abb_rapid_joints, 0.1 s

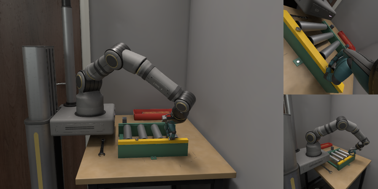R joints 57 55 29 78 3 77 -133, 416 -192 78, 0 0 -100, -14 99 0, 4, tips 15 27 90, 15 48 92, 6 38 52. Torso joints 579. Base. Camera 202 -1097 465, 10 97 -21, 100 -10 1
MoveAbsJ [57.0,55.2,29.1,78.5,3.2,76.5,-133.4], vmax, fine, tool0;
g_MoveTo 3.6;
Set_thumb [14.8,26.7,90.3];
Set_index [15.3,47.7,91.8];
Set_middle [5.7,38.2,52.4];
Set_torso [578.6];
Set_base [0.0,0.0,0.0];

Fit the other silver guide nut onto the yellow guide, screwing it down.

MoveAbsJ [57.5,55.2,29.0,79.1,4.1,75.1,-132.3], vmax, fine, tool0;
g_MoveTo 0.0;
Set_thumb [15.5,32.0,88.1];
Set_index [16.5,41.1,88.4];
Set_middle [5.8,38.2,52.3];
Set_base [0.1,0.0,0.0];
